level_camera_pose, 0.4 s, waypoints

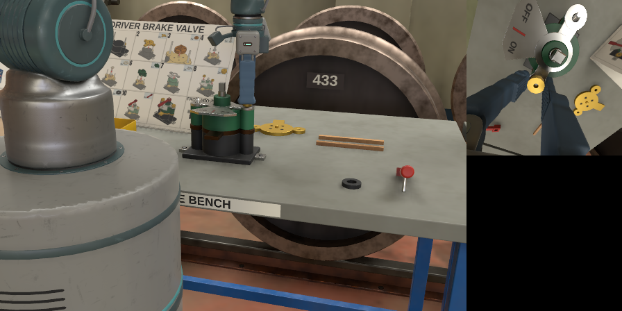R 32 264 1132, 0 100 1, 3 -1 100, 28. Camera 1251, 0 33 94, 100 -1 0
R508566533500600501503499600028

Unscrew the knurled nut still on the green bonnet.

R506566532500600500418500557016
